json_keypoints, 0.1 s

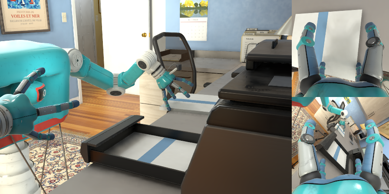R 436 -203 213, -18 98 -7, 98 18 10, 126, tips 0 -73 123, 72 0 123, 0 72 123, -72 0 123. L 455 519 58, 59 31 -74, 70 -66 28, 126, tips 0 73 123, 73 0 123, 0 -73 123, -75 0 122. Camera 927 -639 393, -47 84 -26, 88 48 -2
{"right": {"points": [457.3, -320.7, 221.3, 364.4, -216.4, 206.0, 507.4, -189.5, 219.9], "thumb": [0.0, -72.5, 123.2], "index": [72.4, 0.0, 123.3], "middle": [0.0, 72.4, 123.3], "ring": [-72.4, 0.0, 123.3]}, "left": {"points": [383.4, 482.5, 147.5, 505.4, 471.1, 78.7, 403.7, 567.6, 37.5], "thumb": [0.0, 72.8, 123.1], "index": [72.8, 0.0, 123.1], "middle": [0.0, -72.8, 123.1], "ring": [-75.3, 0.0, 122.0]}}

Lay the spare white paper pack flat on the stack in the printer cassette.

{"right": {"points": [457.4, -320.6, 221.3, 364.6, -216.3, 205.9, 507.5, -189.4, 220.0]}, "left": {"points": [361.7, 506.8, 147.3, 484.2, 505.0, 78.4, 375.2, 593.2, 37.3], "thumb": [0.0, 72.7, 123.1], "ring": [-71.7, 0.0, 123.8]}}
